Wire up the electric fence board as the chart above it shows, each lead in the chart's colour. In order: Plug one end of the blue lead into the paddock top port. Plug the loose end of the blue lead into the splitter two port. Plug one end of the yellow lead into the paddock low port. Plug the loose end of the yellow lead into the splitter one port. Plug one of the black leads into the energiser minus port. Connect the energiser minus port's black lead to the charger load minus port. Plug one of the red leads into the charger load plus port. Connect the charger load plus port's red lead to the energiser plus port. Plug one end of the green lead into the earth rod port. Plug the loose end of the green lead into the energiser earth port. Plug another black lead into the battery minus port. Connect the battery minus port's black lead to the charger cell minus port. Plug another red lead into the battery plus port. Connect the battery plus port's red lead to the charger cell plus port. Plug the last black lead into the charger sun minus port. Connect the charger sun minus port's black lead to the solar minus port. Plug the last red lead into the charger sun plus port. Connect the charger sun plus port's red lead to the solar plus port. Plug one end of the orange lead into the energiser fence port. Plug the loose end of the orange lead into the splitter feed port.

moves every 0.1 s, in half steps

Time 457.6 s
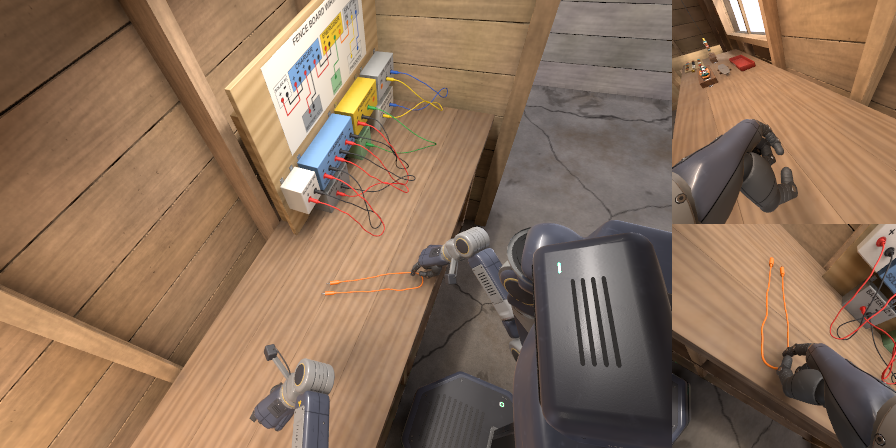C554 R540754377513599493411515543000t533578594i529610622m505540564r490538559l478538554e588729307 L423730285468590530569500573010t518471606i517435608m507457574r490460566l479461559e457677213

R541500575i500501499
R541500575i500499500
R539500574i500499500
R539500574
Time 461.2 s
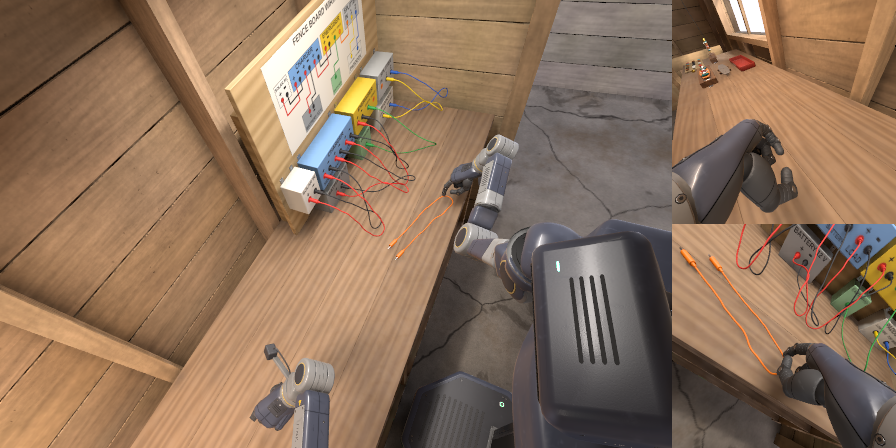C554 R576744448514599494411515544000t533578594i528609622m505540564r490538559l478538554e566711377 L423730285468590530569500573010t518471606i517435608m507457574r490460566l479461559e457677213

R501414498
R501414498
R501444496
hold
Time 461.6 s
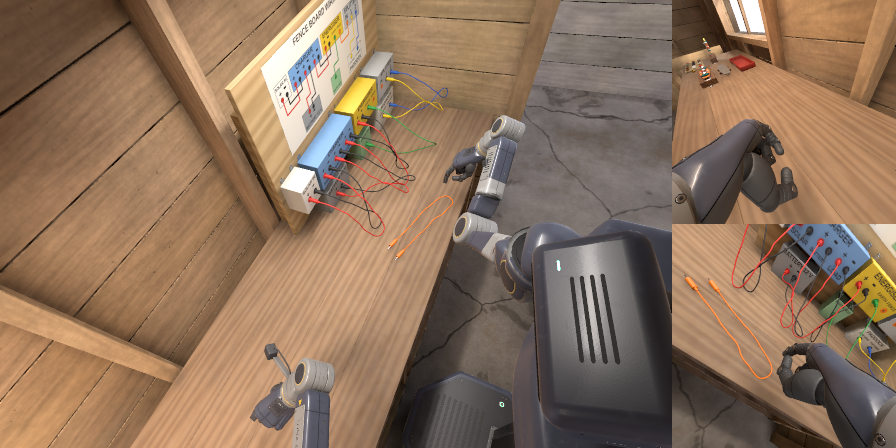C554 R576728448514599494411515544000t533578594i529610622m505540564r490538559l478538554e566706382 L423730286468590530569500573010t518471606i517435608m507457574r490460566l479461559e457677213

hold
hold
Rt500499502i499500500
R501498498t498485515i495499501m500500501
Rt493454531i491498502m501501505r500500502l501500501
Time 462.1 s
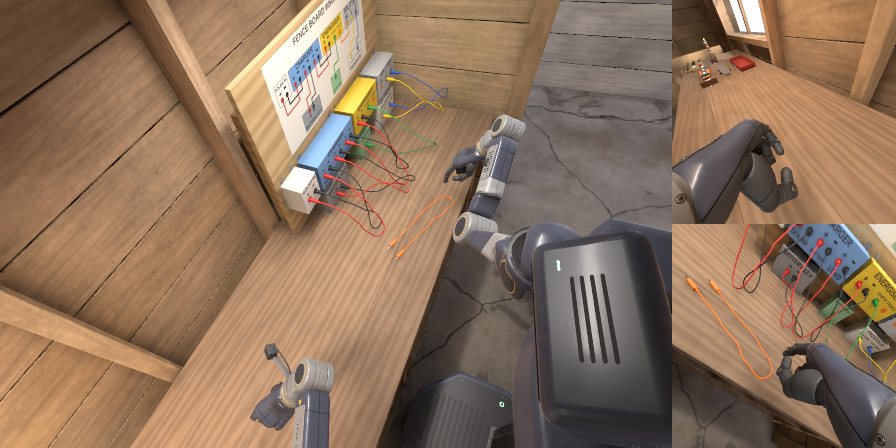C554 R576728448514599493411515544000t533575598i527610622m505540564r490538559l478538554e566706382 L423730286468590530569500573010t518471606i517435608m507457574r490460566l479461559e457677213

Rt488426528i490496502m501501506r500501505l501500502
Rt486428514i491496501m501502508l501501504
Rt488451499
Rt492476495m500502504
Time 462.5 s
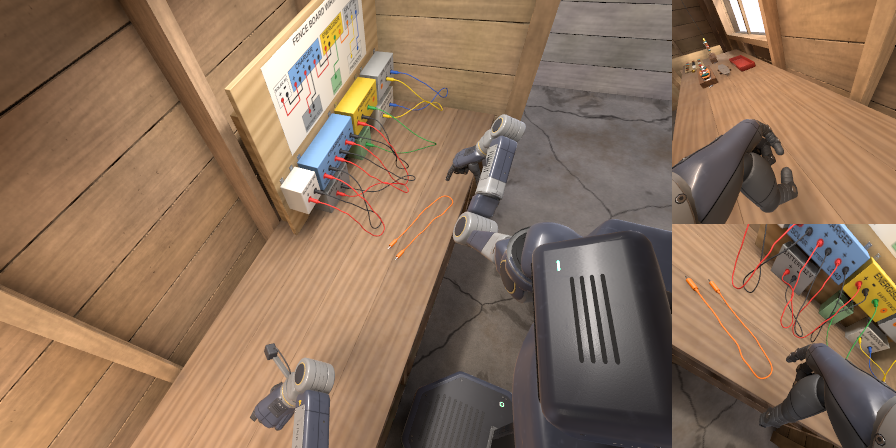C554 R576728448514599493411515544062t519497626i516606624m506542573r490539564l479538558e566706382 L423730286468590530569500573010t518471606i517435608m507457574r490460566l479461559e457677213

Rr500501501
Rr500501501l500501501
Rt500499500r500501501
Rr500501501
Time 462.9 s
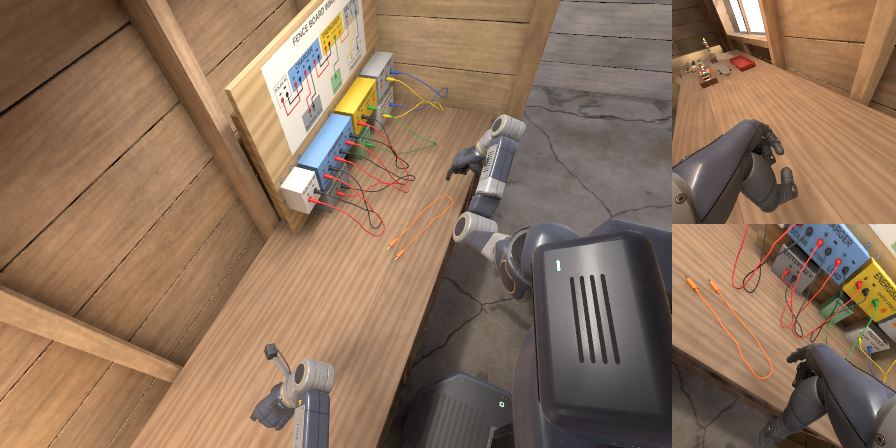C554 R576728448514599493411515544072t515487623i515606623m506543574r490540565l478539559e566706382 L423730286468590530569500573010t518471606i517435608m507457574r490460566l479461559e457677213

hold
hold
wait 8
R487498480499502502500t500506501i500487502 L498478488
R471498460497502503500t500512501i500481497 L492460477
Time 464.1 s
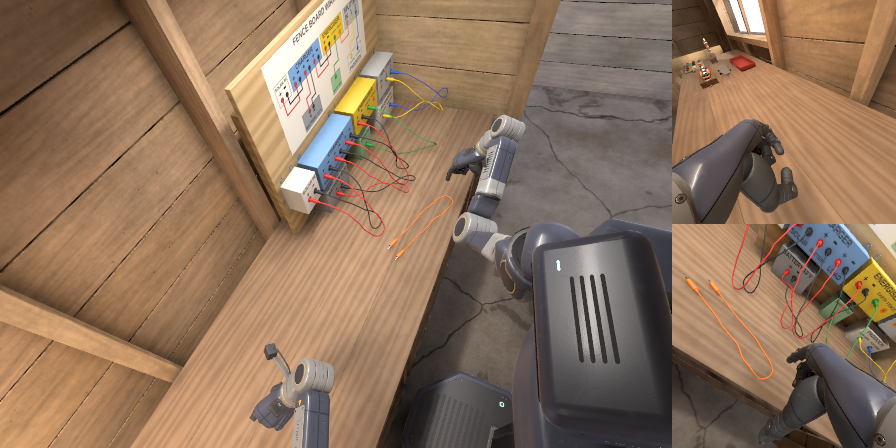C554 R575728447513599493411515544069t515489623i515603624m506543575r490540566l478539559e565707381 L422728285468590530569500573010t518471606i517435608m507457574r490460566l479461559e457676212

R453496440496504505500t500512501i500483495e461530463 L478458452e506474457
R446494431496506505500t500511498i500487485e469540453 L468468435e513474441
R453496436497506503500t500511493i501489486e518548449 L473490444e516486450
R463498448497504503500t500513485i501490490e545544453 L485510462
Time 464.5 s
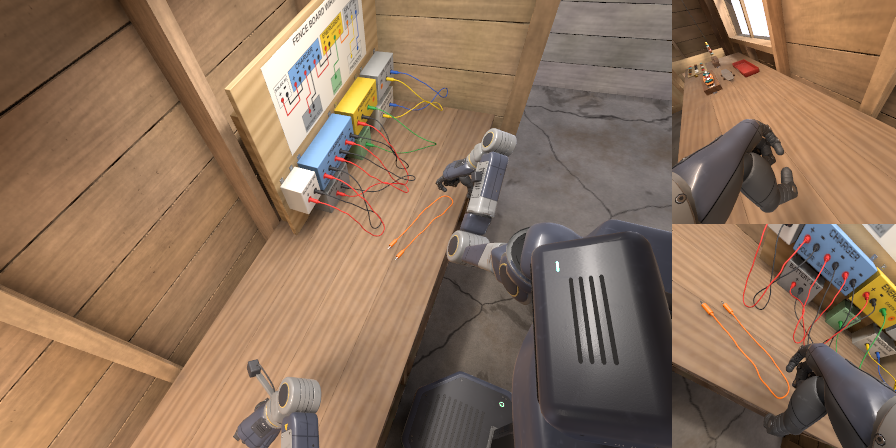C554 R564727434511599490413514547041t515505622i516579611m506543575r490540566l478539559e562716371 L417722274468590530569500573010t518471606i517435608m507457574r490460566l479461559e460671202

R468502457496504505500t500511484i501490496e539532462 L492518473
R467502459496504505500t501511489i501489499e527526466 L490518477
R458500449495504507500t501511495i501495500e520526461 L489522478
R441498427495506507500t501510499i500495500e515530448 L492526482
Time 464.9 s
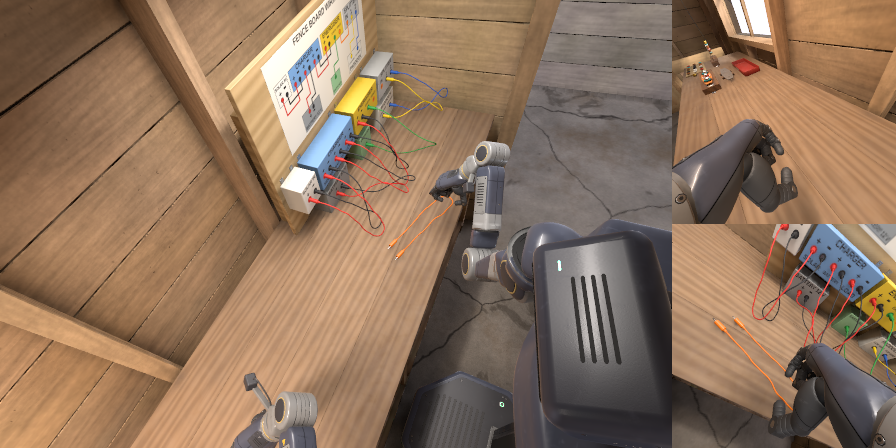C554 R556728424507599487414512549021t516520607i517568608m506543574r490540566l478539559e569722363 L415726269468590530569500573010t518471606i517435608m507457574r490460566l479461559e462673197

R427498408493508508500t500505499i500498499e504532437 L495522485
R423496402493508508500t500507497i502489495m500500498r500500499l501500499 L497512490
R425498403493508508500t501500500i500499500m500501500r500500501l501500500 L500504496
R424498405494508509500t501502501m500500501r500500501
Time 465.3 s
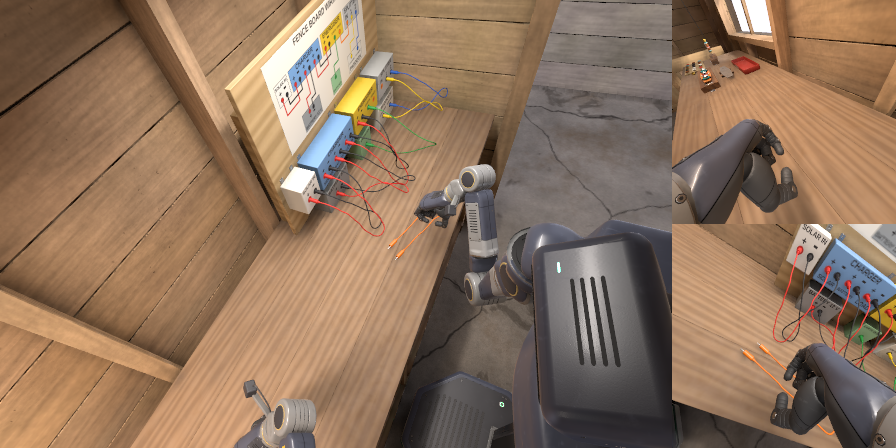C554 R539727403501598483416510554009t517528605i518561605m506543573r490540565l479539559e569729348 L414730267468590530569500573010t518471606i517435608m507457574r490460566l479461559e463674196

R424498405494506509500t501501500i500500501m500500501r500500501
R424498405493506508500t501512496i502489495m500500497r500500498l500500498
R426498405492508510500t500501500i500501500m500500499r500501500l500500501
R426498405494508510500i499505502m500500501r500500501l500500501
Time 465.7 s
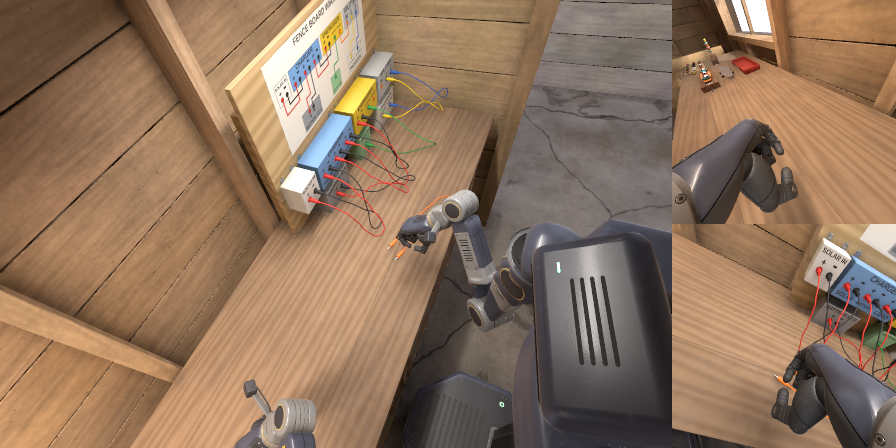C554 R522727382494598478419508558001t518534604i519557604m506544572r490540565l479539558e570732334 L414730267468590530569500573010t518471606i517435608m507457574r490460566l479461559e463674196

R424498405494508509500m500500502r500500501
R424498405494508509500
R424500405494508509500
R424500405494508510500
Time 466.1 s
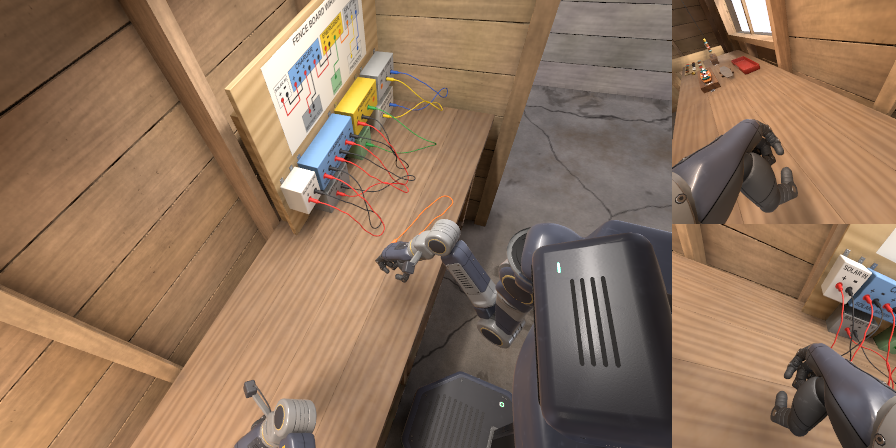C554 R505727361488596475422506562010t518529606i518565608m506544574r490540566l479539560e574732326 L414730267468590530569500573010t518471606i517435608m507457574r490460566l479461559e463674196

R426498405494508510500
R426498405494508509500
R424498405494508509500
R424498405494506510500
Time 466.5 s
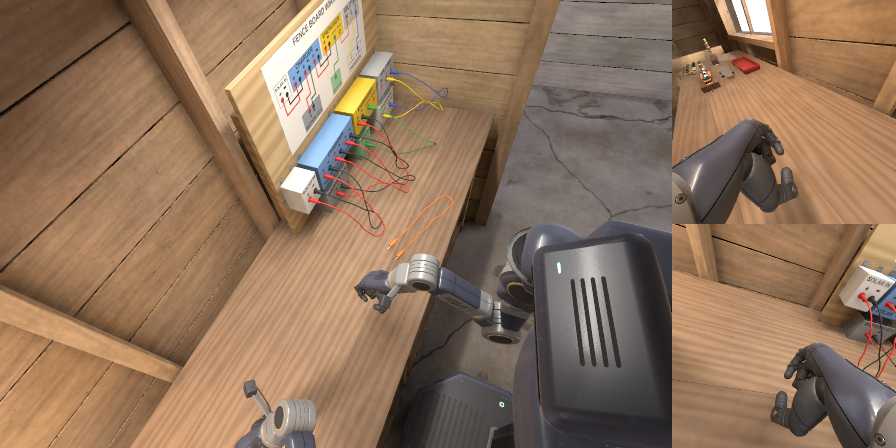C554 R488727339480594473425503566010t518529606i518565608m506544574r490540566l479539560e574732328 L414730267468590530569500573010t518471606i517435608m507457574r490460566l479461559e463674196

R424498405494506510500
R426498405494508509500
R430498411494508509500
R438498423496506509500
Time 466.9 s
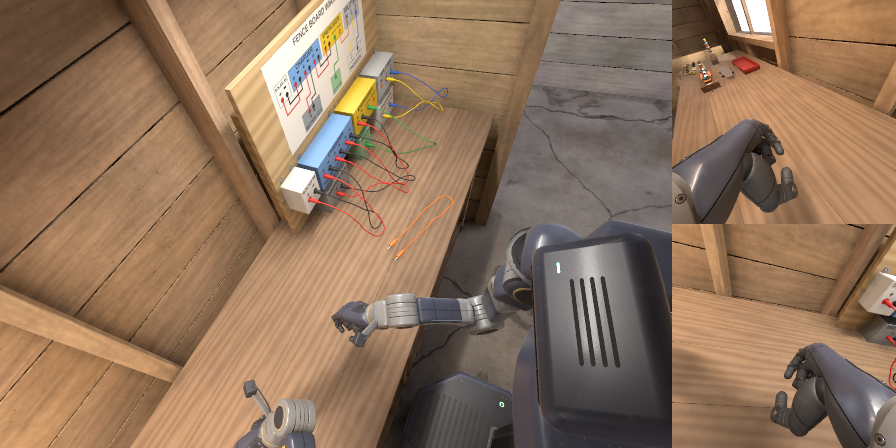C554 R471726319473592470428501570010t518529606i518565608m506544574r490540566l479539560e561731333 L414730267468590530569500573010t518471606i517435608m507457574r490460566l479461559e463674196

R454498438497504507500
R470498458496504505500
R482498475
R494498489499500502500 L504498501
